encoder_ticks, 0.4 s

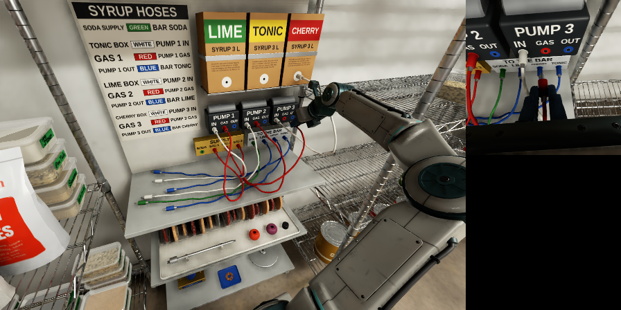R joints -85 -46 -94 82 -35 49 -16, 562 -396 201, 71 -3 -70, -4 -100 0, 13. Torso joints 301. Base. Head -23 34. Camera 5 115 532, 76 -33 -56, -39 -92 0
1085,1522,980,2976,1650,2604,1865,13,301,0,0,2048,1784,2435

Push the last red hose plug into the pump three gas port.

1073,1521,961,2973,1641,2588,1879,0,301,0,0,2048,1784,2436
